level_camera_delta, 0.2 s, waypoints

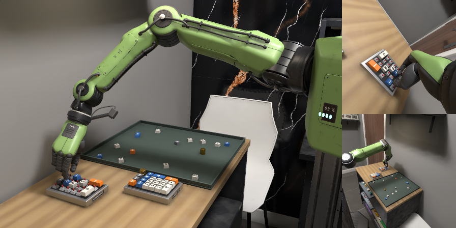R -275 444 856, -18 97 16, -26 11 -96, 10, tips 15 29 124, 15 64 126, 7 44 74, -10 40 66. Base. Camera 500, 0 31 95, 100 -1 0

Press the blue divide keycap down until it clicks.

R500506500500500500499t500500500i500500500m500500500r500500500 B500500500
